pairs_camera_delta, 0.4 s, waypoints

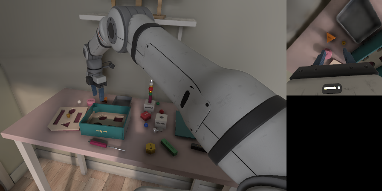R -228 2 805, -4 86 50, 69 39 -61, 58. Base. Camera 468, 4 -86 -50

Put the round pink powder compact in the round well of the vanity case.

position x=-31 y=-8 z=+3 rotation rx=-0.7 ry=+9.3 rz=+5.7 | base forward=+0 left=+0 turn_left=+0.0
